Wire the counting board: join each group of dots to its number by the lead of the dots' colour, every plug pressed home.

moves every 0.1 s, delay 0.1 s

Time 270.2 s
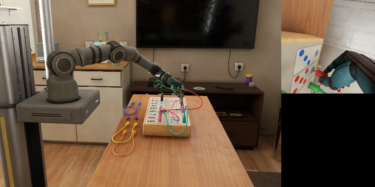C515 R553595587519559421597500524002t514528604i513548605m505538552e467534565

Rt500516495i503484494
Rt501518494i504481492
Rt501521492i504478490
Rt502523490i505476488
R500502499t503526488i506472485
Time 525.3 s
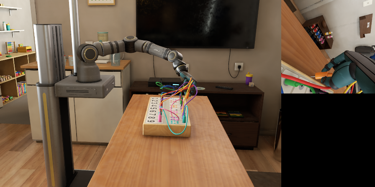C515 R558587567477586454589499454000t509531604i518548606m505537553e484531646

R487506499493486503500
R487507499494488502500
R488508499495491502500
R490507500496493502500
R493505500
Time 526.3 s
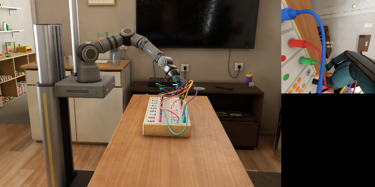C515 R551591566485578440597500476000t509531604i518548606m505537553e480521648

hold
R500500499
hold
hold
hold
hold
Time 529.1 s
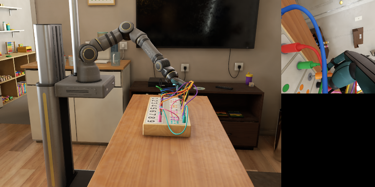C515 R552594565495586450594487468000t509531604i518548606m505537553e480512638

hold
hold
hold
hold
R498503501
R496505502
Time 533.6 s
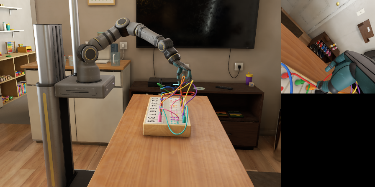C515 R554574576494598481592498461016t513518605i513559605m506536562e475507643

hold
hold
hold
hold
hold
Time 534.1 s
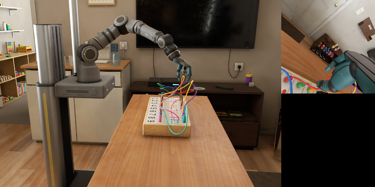C515 R554571578495599487592500461015t513519605i513559605m506536562e474504641

hold
hold
hold
R496489506501498500500t500496500i500504501
R491477513502497500500t500490500i500510501
R484466525503494499500t500489500i500511500e475477513
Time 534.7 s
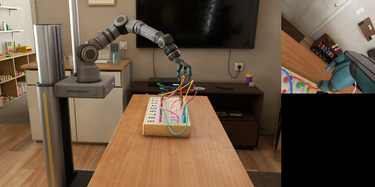C515 R554570578495599487592500461016t513519605i513560605m506536562e474504641

R479464535504492499500
R474471545504490499500
R471480551504489499500i500501500
R469488556504489499500
R468493558504489500500
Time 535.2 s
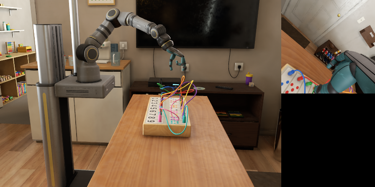C515 R546558592498600491596499471033t513508605i513571605m505536562e460493646

R468495559504488500500e450481510
R468496559504488500500e451485510
R469496559504488500500
R469497560504488501500
R471499560504488501500
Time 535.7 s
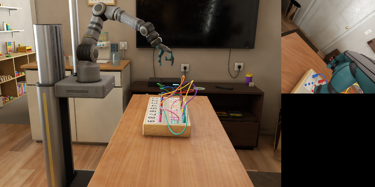C515 R533556615501600496599499486033t513508605i513571605m505536562e440485650

R473501561503488501500
R478505562502488500500
R481509561501489500500
R485511558501490500500
R487512553501491501500
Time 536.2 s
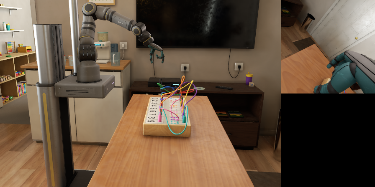C515 R523557640501600499600499503033t513508605i513571605m505536562e425485655

R490511547501492501500
R492510540501493501500
R493508533500494500500e492507509
R495506526e493509511
R497504516500497500500e495508510
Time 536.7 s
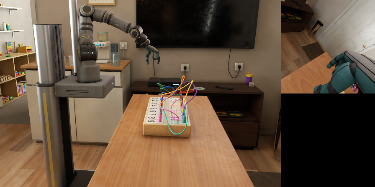C515 R518561659500600500599500513033t513508605i513571605m505536562e420487659

R499502508
hold
hold
hold
hold
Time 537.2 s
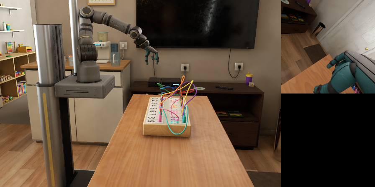C515 R517562663500600500599500516033t513508605i513571605m505536562e418489661

hold
hold
hold
hold
hold
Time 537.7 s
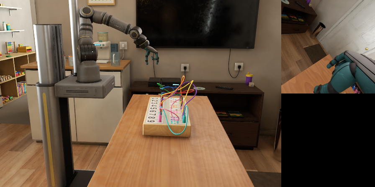C515 R517562663500600500599500516033t513508605i513571605m505536562e418489661

done
